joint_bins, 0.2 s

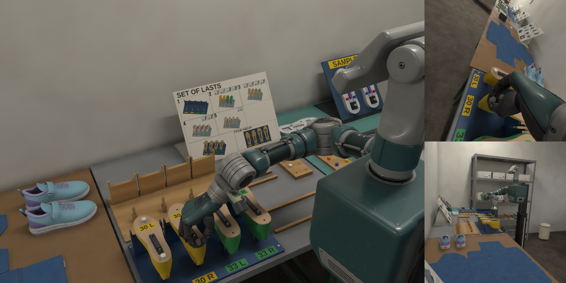R joints 71 15 -87 111 54 -61 31, 399 191 126, 0 2 -100, 38 92 1, 12, tips 15 33 125, 24 58 126, 6 61 125, -10 43 56, -22 42 51. Torso joints 714. Base. Camera -223 546 880, 71 -46 -53, -56 -83 -3

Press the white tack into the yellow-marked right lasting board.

128 128 128 128 128 128 128 42 128 128 128 128 130 128 128 128 128 128 126 130 128 127 130 128 128 128 128
